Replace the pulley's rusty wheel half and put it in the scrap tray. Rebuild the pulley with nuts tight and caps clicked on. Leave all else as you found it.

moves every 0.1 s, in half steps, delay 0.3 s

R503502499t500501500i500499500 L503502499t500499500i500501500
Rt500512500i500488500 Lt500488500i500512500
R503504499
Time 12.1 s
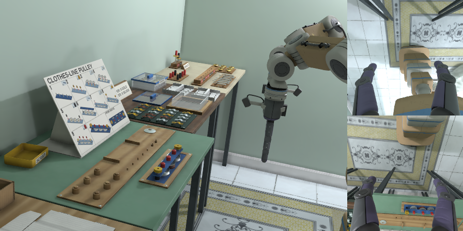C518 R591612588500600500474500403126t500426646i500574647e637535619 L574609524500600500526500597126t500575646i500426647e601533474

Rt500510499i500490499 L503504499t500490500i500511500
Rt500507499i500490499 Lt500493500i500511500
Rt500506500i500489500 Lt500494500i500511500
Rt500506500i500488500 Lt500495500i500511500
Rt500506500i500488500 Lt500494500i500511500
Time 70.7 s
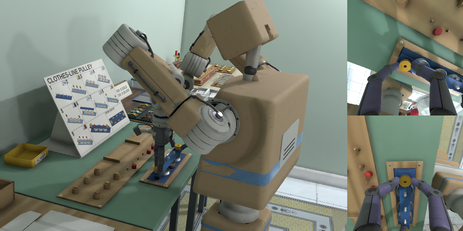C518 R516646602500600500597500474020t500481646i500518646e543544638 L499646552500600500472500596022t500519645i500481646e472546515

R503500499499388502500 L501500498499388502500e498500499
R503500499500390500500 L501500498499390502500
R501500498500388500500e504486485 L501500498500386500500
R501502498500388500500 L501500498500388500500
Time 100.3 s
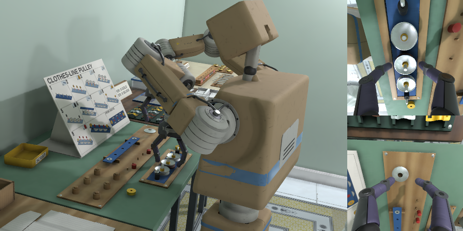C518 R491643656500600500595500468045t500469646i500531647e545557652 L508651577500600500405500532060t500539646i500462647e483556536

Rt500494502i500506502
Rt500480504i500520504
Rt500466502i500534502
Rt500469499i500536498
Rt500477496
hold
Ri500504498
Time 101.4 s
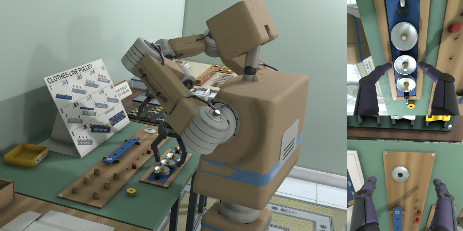C518 R491643656500600500595500468126t500426646i500573647e545557652 L508651577500600500405500532060t500539646i500462647e482556536

R494502499i500488500 Lt500495500i500505500
R491504501t500509500i500489500 Lt500495500i500505500
R493504501t500506500i500489500 Lt500494500i500505500
R492504503t500505500i500489500 Lt500494500i500501500
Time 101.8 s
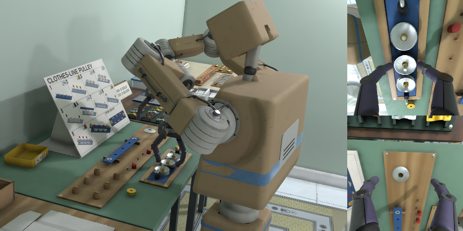C518 R491643656500600500595500468113t500435646i500565647e544557652 L507651577500600500405500532052t500535646i500466647e482556536

R492504503t500505500i500489500 Lt500496499i500506499
R493504501t500507500i500489497 Lt500493498i500513497
R496504500t500508500i500489493 Lt500490497i500519495
R498506499t500508500i500488487
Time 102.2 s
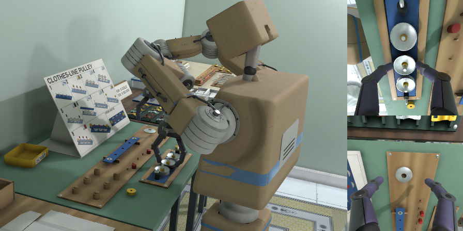C518 R488643657500600500595500468091t500444646i500551647e542558650 L507651577500600500405500532047t500531647i500467647e482556536

R501506498t500508497i500495493 Lt500488497i500518496
R502506496t500508494i500496493
R502508496t500508491
R503508497 L501500498
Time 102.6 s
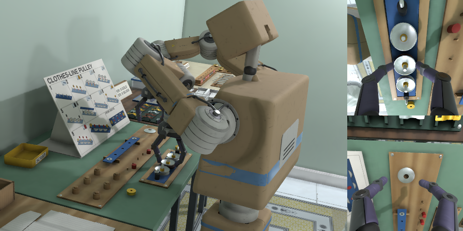C518 R487644658500600500595500468066t500453646i500536637e541559649 L507651577500600500405500532045t500530646i500469646e482556536

R503506499t500504494 L501494498
R503506499t500503496 L503488499
Rt500502497 L503492499
Rt500500503i500496500 L501496498
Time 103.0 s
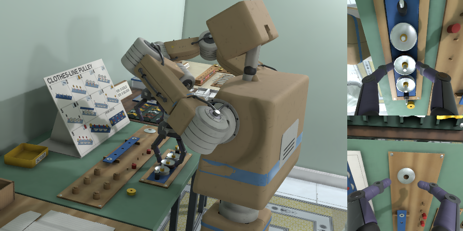C518 R487645657500600500595500469055t500462637i500534633e541560650 L507651577500600500405500532044t500530646i500469646e482556536

R501502498t500499502i500501500
Rt500501499i500499500
Rt500501496i500502500
Rt500501497
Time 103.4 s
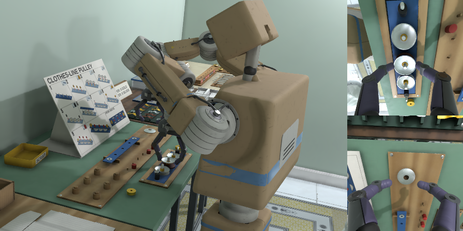C518 R487646657500600500595500469051t500464636i500532633e540561650 L507649577500600500405500532044t500530646i500469646e482555535

R503500497
L501492498
L501482498
L503476497
L502478496
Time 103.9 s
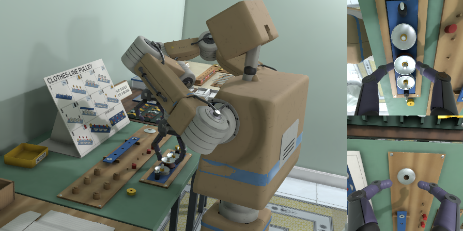C518 R487646657500600500595500469052t500465633i500534633e540561650 L507649577500600500405500532044t500530646i500469646e482555535

L496486490500506500500
L489496480500514500500
L481502468500524500500
L474502459498532499500
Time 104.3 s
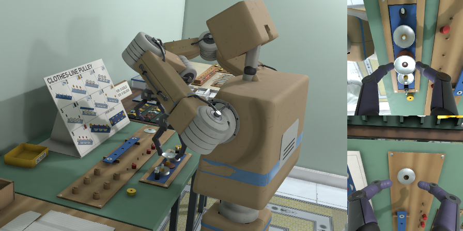C518 R487646657500600500595500469052t500465633i500534633e540561650 L507644577500600501405500532044t500530646i500469646e483552534

L472502453498534499500
L472504453500536500500e476484459
L470504453499536502500
L470502453499536502500
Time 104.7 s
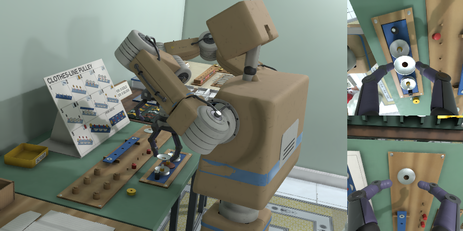C518 R487646657500600500595500468052t500465633i500534633e540561650 L503643570500600500413500550044t500530646i500469646e479551528

L470504453500536500500
L470504453500536500500
L472504453500536500500
L457508438494536504500
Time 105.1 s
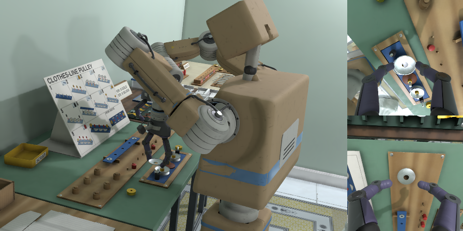C518 R487646657500600500595500469052t500465633i500534633e540561650 L496644560500600500430500571044t500530646i500469646e473548520

L496504494500500500500
L505506509503492497500
hold
L507498499
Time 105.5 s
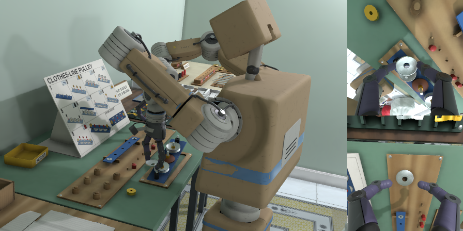C518 R488646658500600500595500468052t500465633i500534633e540561650 L492644553501600501447500585043t500533646i500473646e468548510

hold
Ri500501502
R502496496t500496506i500505507 L500496500497502503500
R506486492t500495507 L502486501492500508500
